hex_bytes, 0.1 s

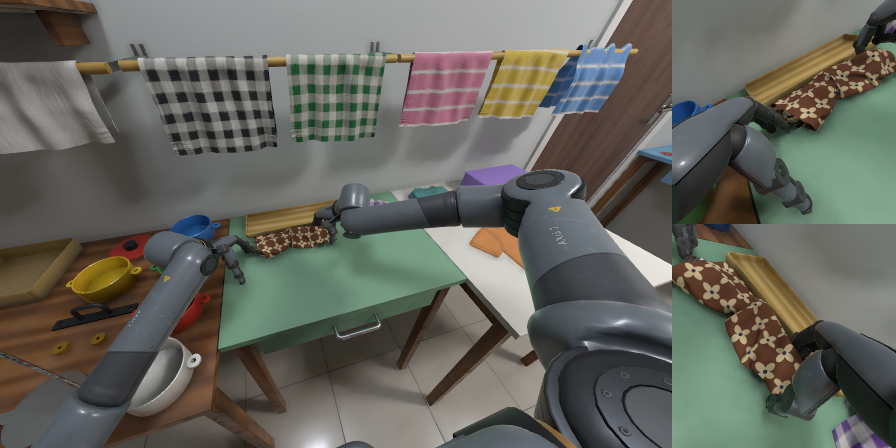R -35 517 555, -3 100 0, -61 -2 79, 46, tips 16 15 123, 26 78 125, 6 78 124, -13 40 66. L -265 516 436, 33 94 5, 11 2 -99, 94, tips 16 11 123, 28 -96 126, 6 -105 125, -13 -40 67. Base. Head -17 40. Camera 1319, 0 64 77, 100 0 0

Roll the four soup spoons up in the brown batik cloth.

80280178E800800800783800800800800800800800800800800800800800800800800800800067800800800800800800800800800800800800800800800800800
